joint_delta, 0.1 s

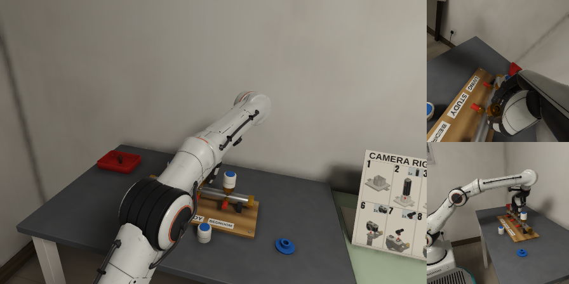R joints 27 38 45 -7 126 -141, 676 -166 105, 2 -1 -100, 26 97 -1, 31, tips 22 39 177, 34 92 178, 9 91 178, -14 57 94, -30 55 84. Torso joints 223. Base. Camera -55 -201 595, 90 0 -44, 4 -100 8

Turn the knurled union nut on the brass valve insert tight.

R500505493495509501482t503534487i497485494m499486493r500500496l501500497
